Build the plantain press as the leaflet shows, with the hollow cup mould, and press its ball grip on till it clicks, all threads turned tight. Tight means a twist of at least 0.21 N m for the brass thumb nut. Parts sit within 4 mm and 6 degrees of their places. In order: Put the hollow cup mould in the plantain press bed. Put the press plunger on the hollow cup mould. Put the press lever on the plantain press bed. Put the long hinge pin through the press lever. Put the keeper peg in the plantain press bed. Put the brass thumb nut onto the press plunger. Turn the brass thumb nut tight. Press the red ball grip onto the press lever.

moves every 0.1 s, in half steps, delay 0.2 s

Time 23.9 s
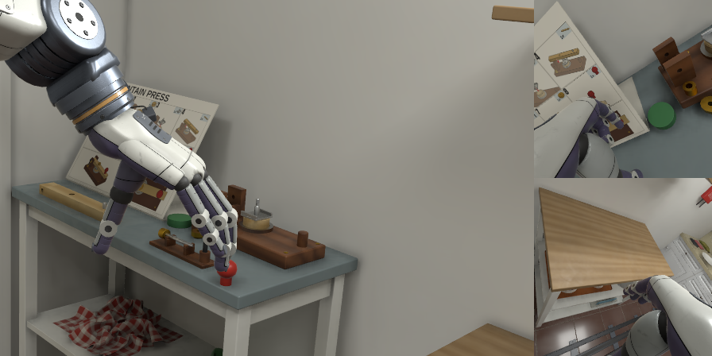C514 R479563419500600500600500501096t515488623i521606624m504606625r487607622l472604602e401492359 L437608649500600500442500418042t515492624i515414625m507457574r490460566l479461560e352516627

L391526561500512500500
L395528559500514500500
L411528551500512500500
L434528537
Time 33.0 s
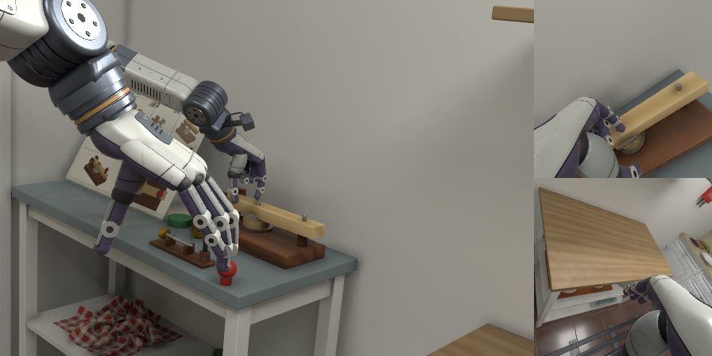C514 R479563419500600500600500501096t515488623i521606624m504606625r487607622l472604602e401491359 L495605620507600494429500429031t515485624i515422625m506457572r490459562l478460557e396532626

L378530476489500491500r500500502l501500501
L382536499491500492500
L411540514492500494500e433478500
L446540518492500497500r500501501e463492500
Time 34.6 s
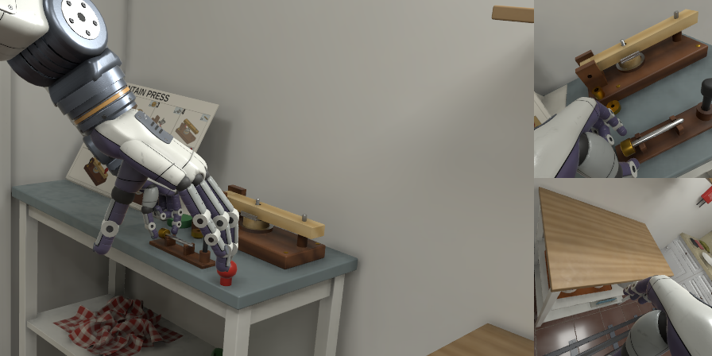C514 R479563419500600500600500501096t515488623i521606624m504606625r487607622l472604602e401491359 L457625614519597482430500429021t515478624i515429626m506457574r490460566l479460559e371526630

Lt500496500i500506500
Lt500496500i500506500
Lt500496500i500506500
Lt499496500i500506500
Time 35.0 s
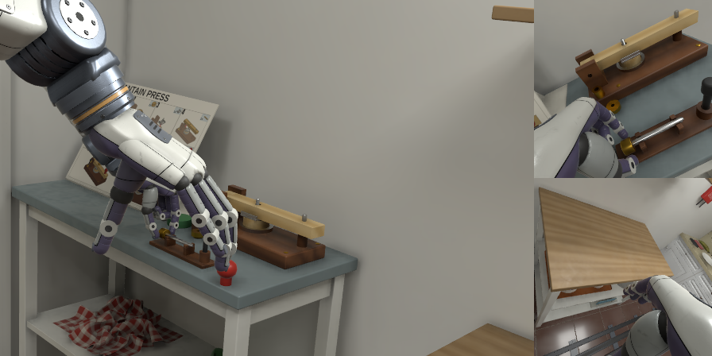C514 R479563419500600500600500501096t515488623i521606624m504606625r487607622l472604602e401491359 L456625614519597482430500429013t515474624i516435626m506457574r490460566l479460559e371526630

Lt500494499i501508498
Lt501482494i503519492m500500498r500499498l500500498
Lt503470488i506530485m500500497r500500497
Lt504467486i506531484r500500497l501500497
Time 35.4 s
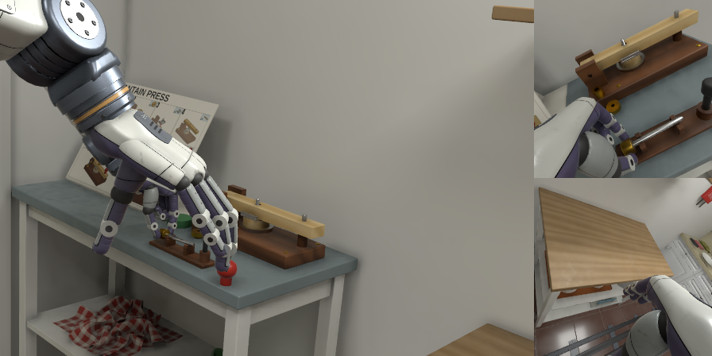C514 R479563419500600500600500501096t515488623i521606624m504606625r487607622l472604602e401491359 L457625614519597482430500429009t515472625i515439626m506457574r490460566l479460559e371526630

Lt504466486i506532484m500500497r500500497
Lm500500497r500500497l501499498
L500498500500498500500m500500497r500500497l500500498
L500488500500488500500m500500497r500500497l500500498
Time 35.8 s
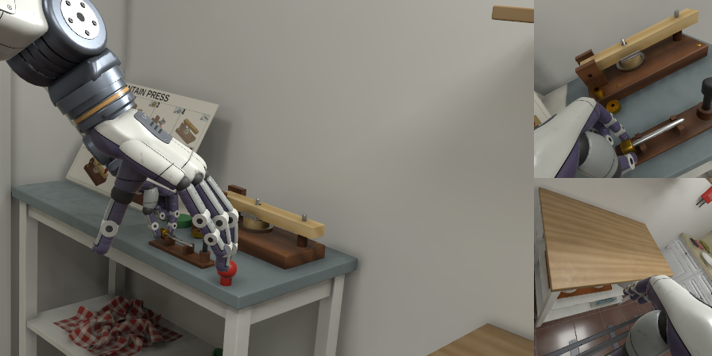C514 R479563419500600500600500501096t515488623i521606624m504606625r487607622l472604602e401491359 L457625614519597482430500429007t515470624i516441625m506456571r490460562l479460556e371526630

L500476500500476500500
L500474503499458498500m500500497r500499497l500499498
L501476507499444498500
L502482509500438500500m500500497l500499498
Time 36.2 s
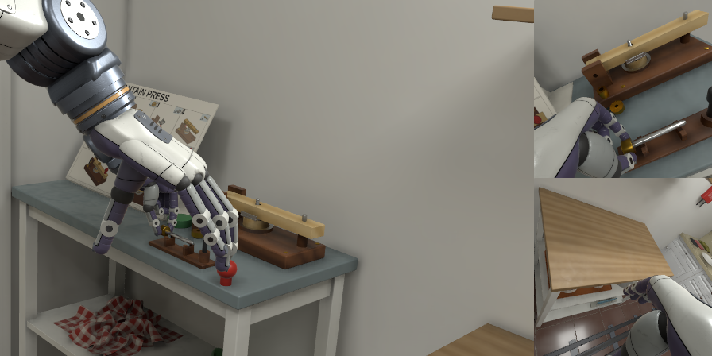C514 R479563419500600500600500501096t515488623i521606624m504606625r487607622l472604602e401491359 L457623614520597484436500423007t515470624i516441626m506456567r490460559l479460554e371526630

L504486510500438500500
L504488510500438500500m500499498r500499499l500499499
L503488513500436500500
L505490514500436500500
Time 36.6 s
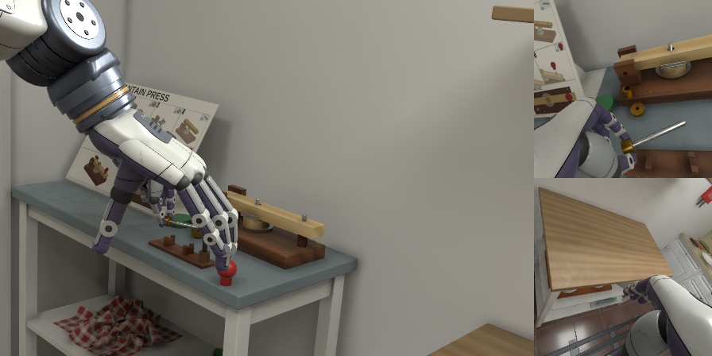C514 R479563419500600500600500501096t515488623i521606624m504606625r487607622l472604602e401491359 L457618616526596493474500404007t515470624i516441626m506456564r490459557l478459551e377528630

L507490518502436499500t505467485r499498499
L507492518502438499500e555512490
L507492515500436500500e558508487
L509492516500438500500
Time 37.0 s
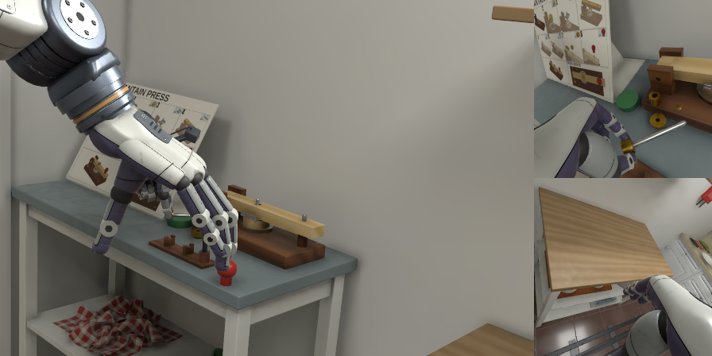C514 R479563419500600500600500501096t515488623i521606624m504606625r487607622l472604602e401491359 L458616620527596506519500402008t515470624i516440626m506455563r490458556l478458551e387532629

L511492519500440500500
L516496521500452500500
L519498518500466500500
L513500512500482500500
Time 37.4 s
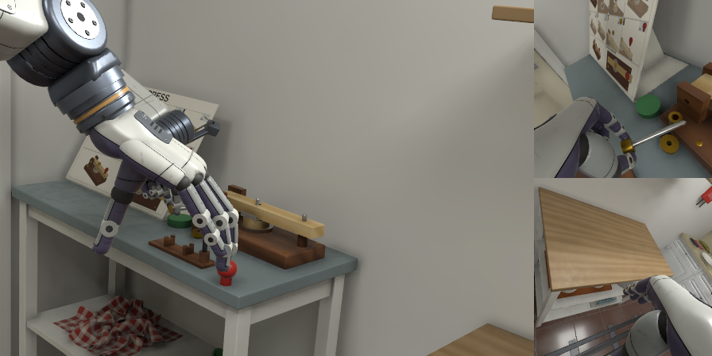C514 R479563419500600500600500501096t515488623i521606624m504606625r487607622l472604602e401491359 L460614624522596517561500421007t515470624i516440626m506455563r490457556l478458551e397534626

hold
hold
hold
Lt506468486i506533483
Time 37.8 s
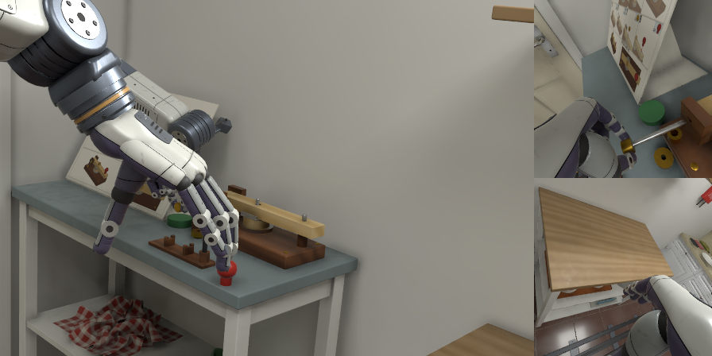C514 R479563419500600500600500501096t515488623i521606624m504606625r487607622l472604602e401491359 L462614627519596520573500431007t515470624i516440626m506455563r490457556l478458551e402535624

L504500505
L507500508500498500500
L509500508
L508498506
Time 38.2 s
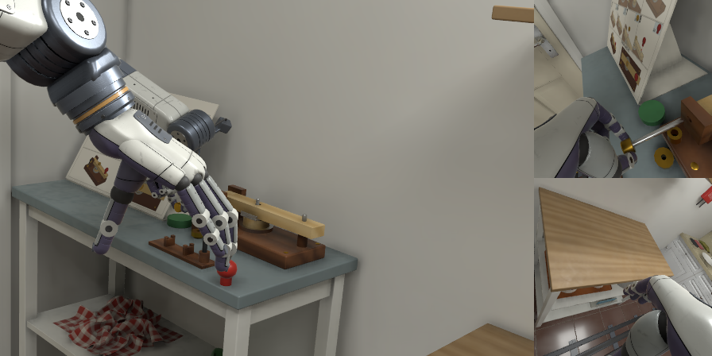C514 R479563419500600500600500501096t515488623i521606624m504606625r487607622l472604602e401491359 L462614627519596520573500431008t516470624i516440626m506455563r490457556l478458551e402535624

L507498508
L509498511
L501500502500500500500
L500502500
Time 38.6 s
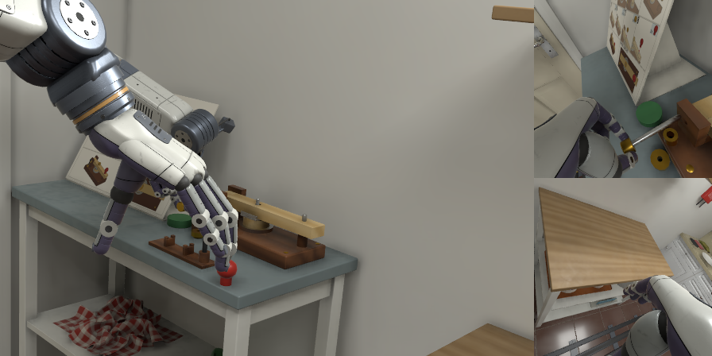C514 R479563419500600500600500501096t515488623i521606624m504606625r487607622l472604602e401491359 L463614628519596520573500432008t517470624i516440626m506455563r490457556l478458551e403536624

hold
hold
hold
hold
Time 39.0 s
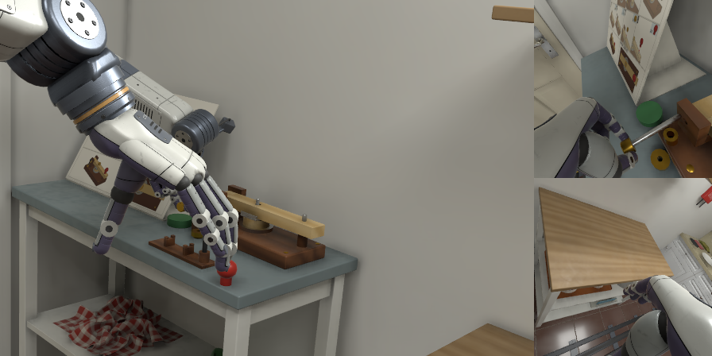C514 R479563419500600500600500501096t515488623i521606624m504606625r487607622l472604602e401491359 L463614628518596520573500432008t517470624i516440626m506455563r490457556l478458551e403536624

L496500498502500499500t503467486
L492500494
L492500494502500499500
L496500495
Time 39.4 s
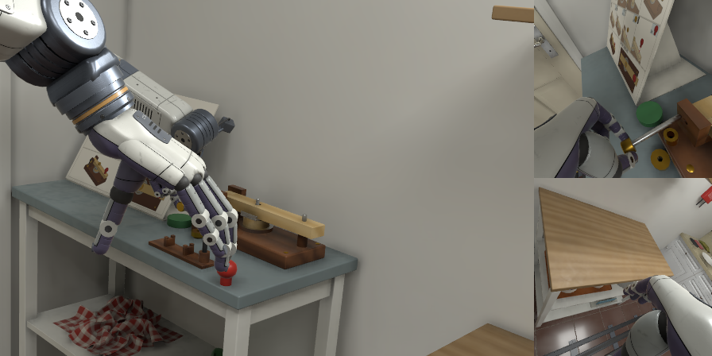C514 R479563419500600500600500501096t515488623i521606624m504606625r487607622l472604602e401491359 L463614628519596521573500432008t517470624i516440626m506455563r490457556l478458551e402536624

hold
hold
hold
hold
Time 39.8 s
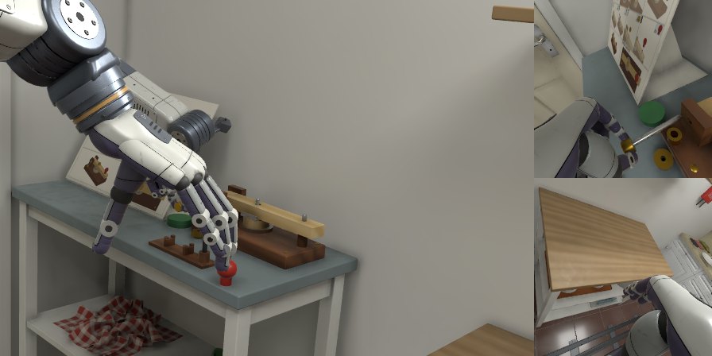C514 R479563419500600500600500501096t515488623i521606624m504606625r487607622l472604602e401491359 L462614627520596521573500432008t517470624i516440626m506455563r490457556l478458551e402536624

L501500502
L504502502t502468486
L505502503498500501500
L508502506
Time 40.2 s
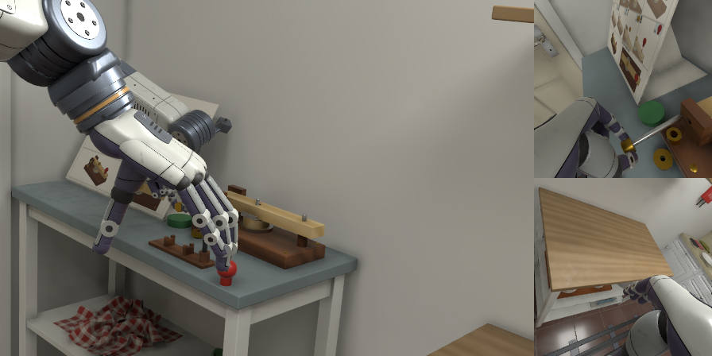C514 R479563419500600500600500501096t515488623i521606624m504606625r487607622l472604602e401491359 L462614627520596521573500432008t517470624i516440626m506455563r490457556l478458551e402536624

L508500509
L508500509
L509498511
L500500500
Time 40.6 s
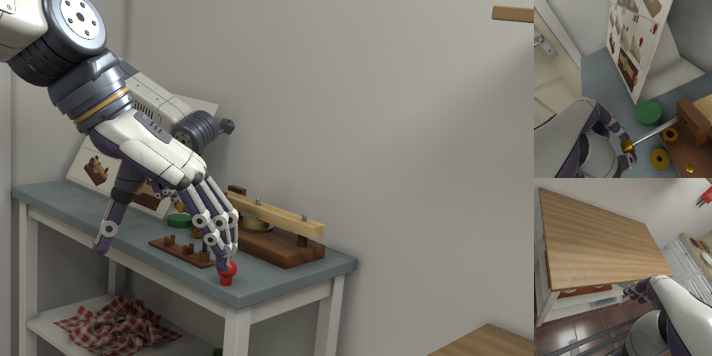C514 R479563419500600500600500501096t515488623i521606624m504606625r487607622l472604602e401491359 L463615628519596520573500432008t515470624i515440626m506455563r490457556l478458551e403536624

hold
hold
hold
hold
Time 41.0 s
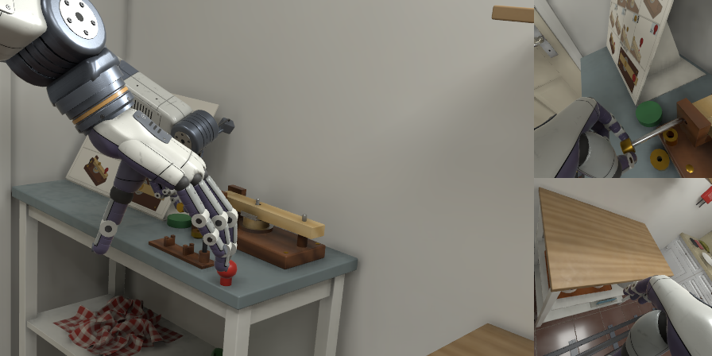C514 R479563419500600500600500501096t515488623i521606624m504606625r487607622l472604602e401491359 L463615628519596520573500432007t515470624i515440626m506455563r490457556l478458551e403536624

hold
L496498495
L491498489502500499500
hold
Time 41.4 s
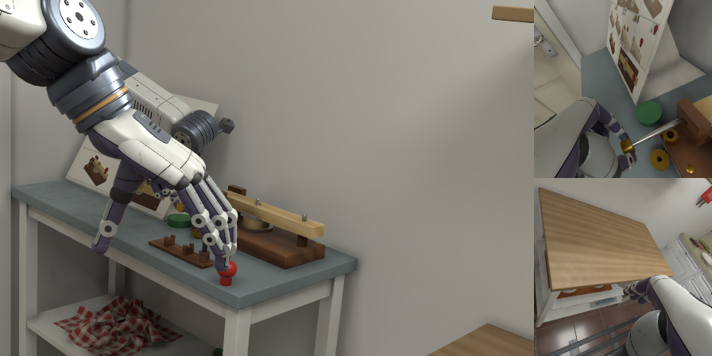C514 R479563419500600500600500501096t515488623i521606624m504606625r487607622l472604602e401491359 L463614628519596521573500432008t515470624i516440626m506455563r490457556l478458551e403536624

L496500495
hold
hold
hold
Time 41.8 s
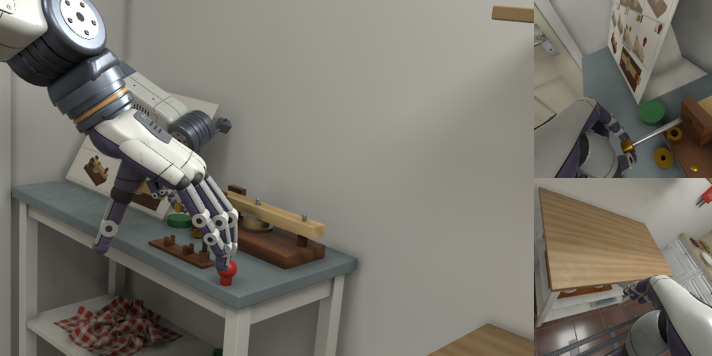C514 R479563419500600500600500501096t515488623i521606624m504606625r487607622l472604602e401491359 L462614627520596521573500432008t515470624i516440626m506455563r490457556l478458551e402536624

hold
L501498502498502501500
L504496502500506503500
L507494505500506503500
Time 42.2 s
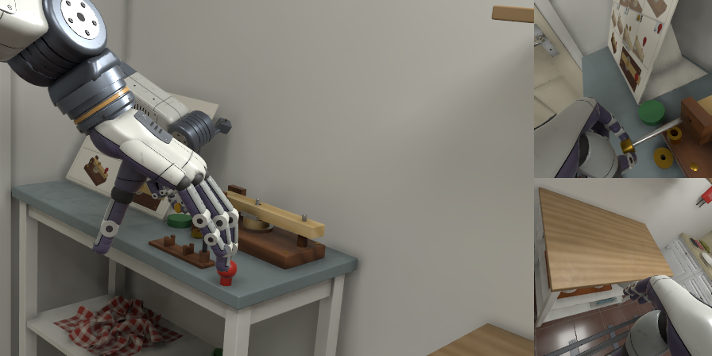C514 R479563419500600500600500501096t515488623i521606624m504606625r487607622l472604602e401491359 L462614627519596521573500432008t515470624i516440626m506455563r490457556l478458551e402536624

L508496506
L508498509
L509500508
L509500508
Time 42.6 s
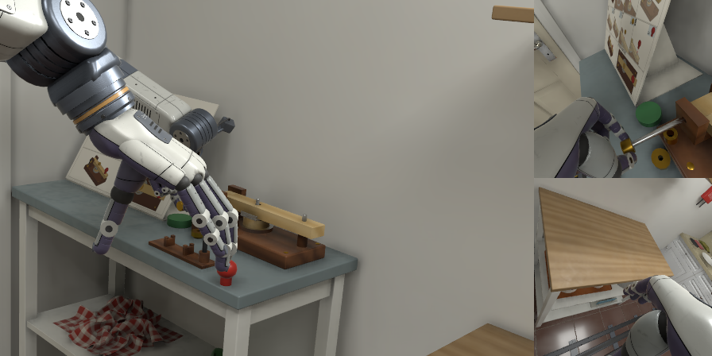C514 R479563419500600500600500501096t515488623i521606624m504606625r487607622l472604602e401491359 L463614628518596520571501430008t515470624i516440626m506455563r490457556l478458551e402536624

L508500509
L508500509
L508500509
L508500509
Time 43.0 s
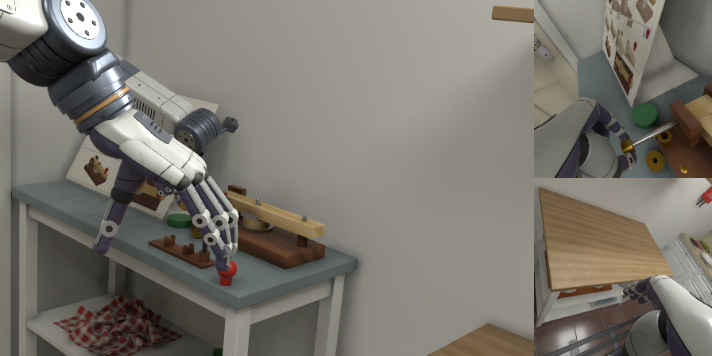C514 R479563419500600500600500501096t515488623i521606624m504606625r487607622l472604602e401491359 L465614630519596520571501430008t515470624i516440626m506455563r490457556l478458551e403536624

L509500508
L509498508
L508498509
L507500508
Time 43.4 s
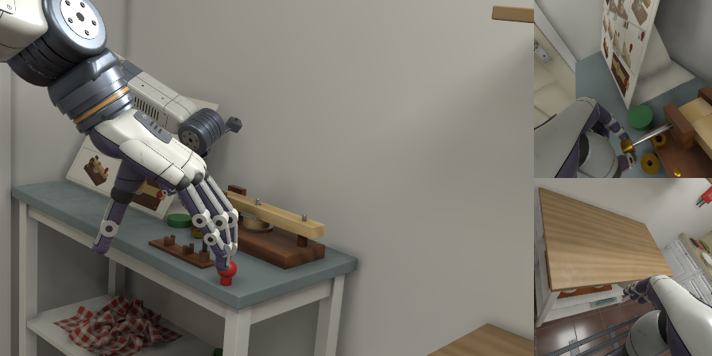C514 R479563419500600500600500501096t515488623i521606624m504606625r487607622l472604602e401491359 L467614632519596520571501430008t515470624i516440626m506455563r490457556l478458551e404536623

L508500506
L509500508
L508500509
L508500509
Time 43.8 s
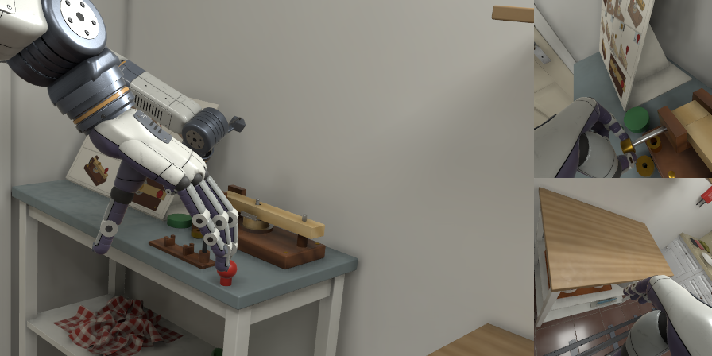C514 R479563419500600500600500501096t515488623i521606624m504606625r487607622l472604602e401491359 L469614633519596520571501430008t515470624i516440626m506455563r490457556l478458551e405536623

L508500509
L508500509
L509500508
L509498508
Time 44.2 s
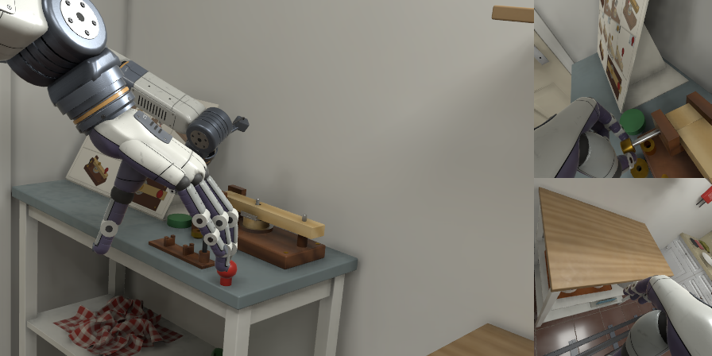C514 R479563419500600500600500501096t515488623i521606624m504606625r487607622l472604602e401491359 L471614635519596520571501430008t515470624i516440626m506455563r490457556l478458551e406537623

L508498506
L507500508
L508500509
L508500509
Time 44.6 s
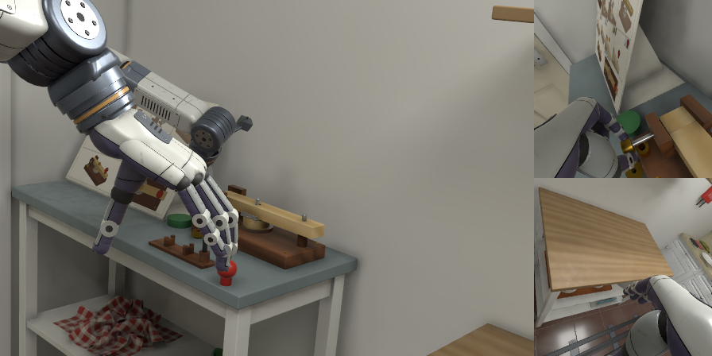C514 R479563419500600500600500501096t515488623i521606624m504606625r487607622l472604602e401491359 L472614637519596520571501430008t515470624i516440626m506455563r490457556l478458551e407537622

L508500509
L508500509
L508500506
L509500508
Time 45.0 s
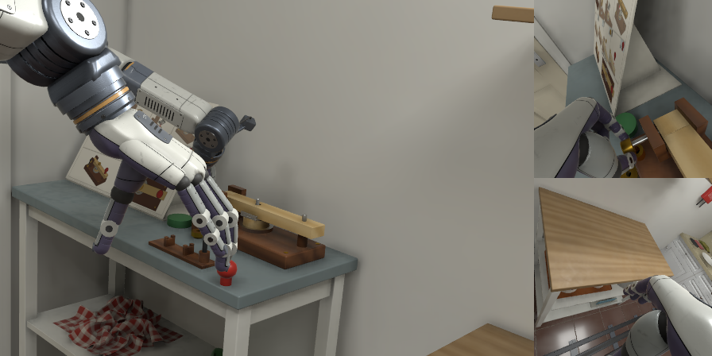C514 R479563419500600500600500501096t515488623i521606624m504606625r487607622l472604602e401491359 L474614639518596520571501430008t515470624i516440626m506455563r490457556l478458551e408537622

L508500509
L507500508
L507498508
L509498508
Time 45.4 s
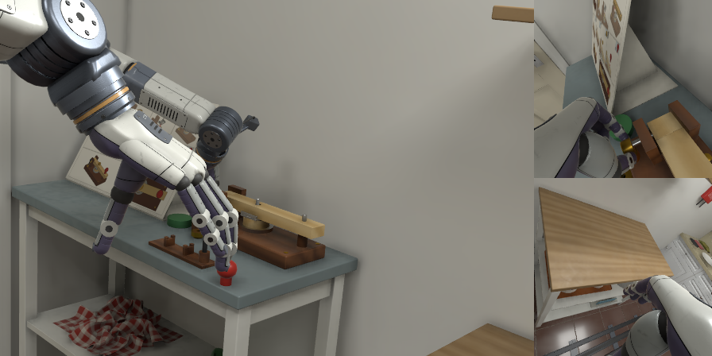C514 R479563419500600500600500501096t515488623i521606624m504606625r487607622l472604602e401491359 L476614640519596520571501430008t515470624i516440626m506455563r490457556l478458551e409537621

L509500508
L508500509
L505500506
hold
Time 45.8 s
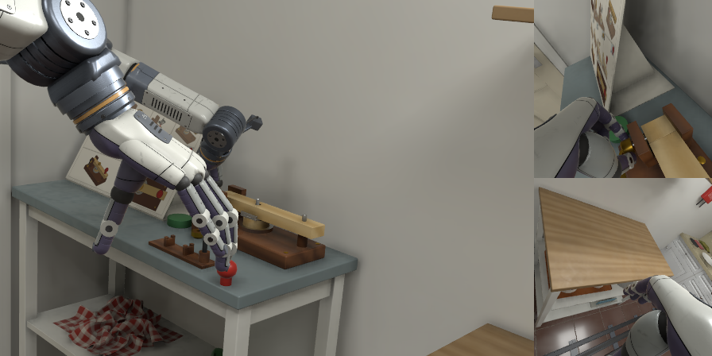C514 R479563419500600500600500501096t515488623i521606624m504606625r487607622l472604602e401491359 L478614642518596520571501430008t515470624i516440626m506455563r490457556l478458551e411538620

hold
hold
hold
L500498500t503477492i505524489
Lt500493498i501507498
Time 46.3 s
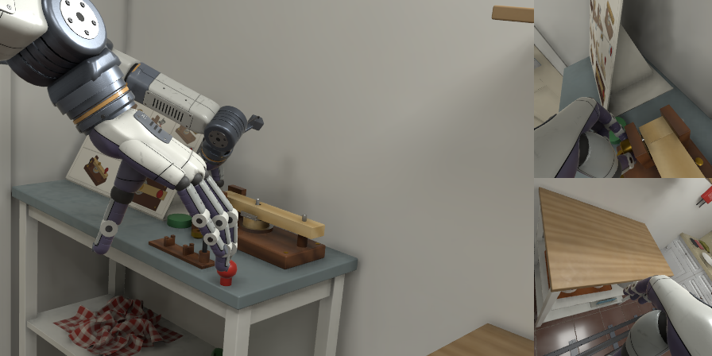C514 R479563419500600500600500501096t515488623i521606624m504606625r487607622l472604602e401491359 L478614643519596520571501430008t515470624i516440626m506455563r490457556l478458551e411538620

L501498502t500501500i500499500
Lt500503500i500497500
L500498500t501504500i500494500m500500501
L499496498t501517500i500481499m500499504r500501502l500500503
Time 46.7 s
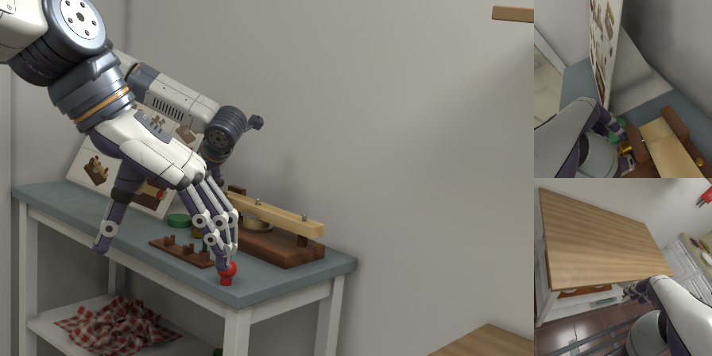C514 R479563419500600500600500501096t515488623i521606624m504606625r487607622l472604602e401491359 L478614643519596520571501430011t515472624i515438626m506455563r490457556l478458551e411538620

L497492497t500526500i500472499m500501507r500502506l501502505
L496488495t500529500i500467499m500500506r500502504l501502506
L498476494t500522499i500475498m500501505r500501506l500501503
L499464487498502501500t500515498i500486498m500501505r500501505l500500502
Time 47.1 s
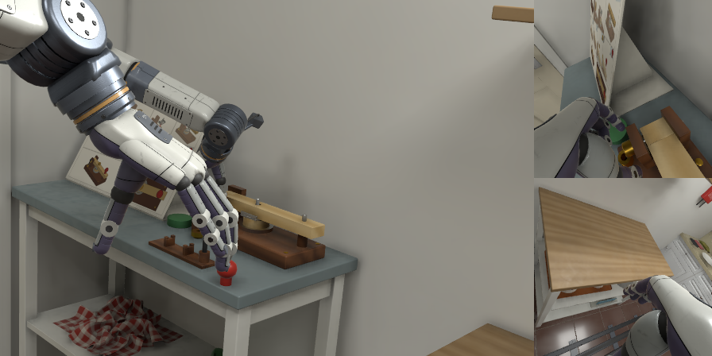C514 R479563419500600500600500501096t515488623i521606624m504606625r487607622l472604602e401491359 L478612642519596520571501430043t515493625i515414626m506455568r490459560l478459555e411538620

L502458475497510505500l500500502
L501460462492518512500e500480503
L505466451486528517500r500500501e501480502
L505474442484536522500l501501501e503482500
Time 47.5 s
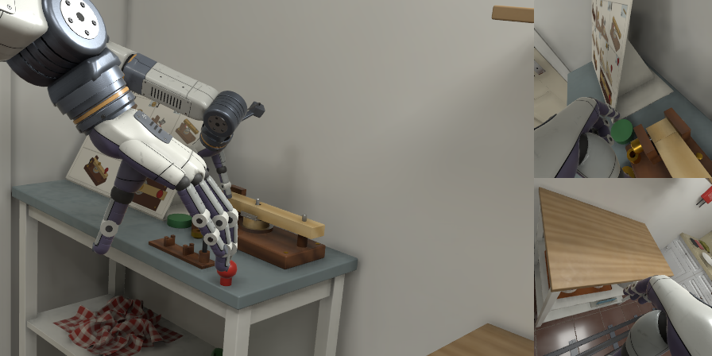C514 R479563419500600500600500501096t515488623i521606624m504606625r487607622l472604602e401491359 L478605638517597518567502426072t515512623i515394624m506457574r490460565l478460558e409535621

L504480446486534520500e504490499
L504486456489528518500
L503492476492516509500
hold
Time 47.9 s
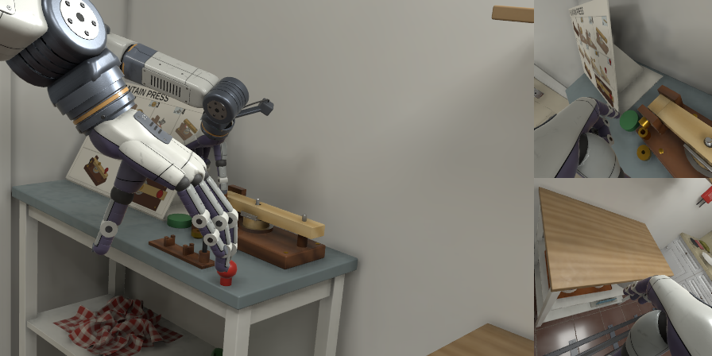C514 R479563419500600500600500501096t515488623i521606624m504606625r487607622l472604602e401491359 L478600627506600505549501413072t515512623i515394624m506457574r490460566l479461559e410532621

L500500500
hold
hold
Li501500500m500500504
Li504500500m499495522
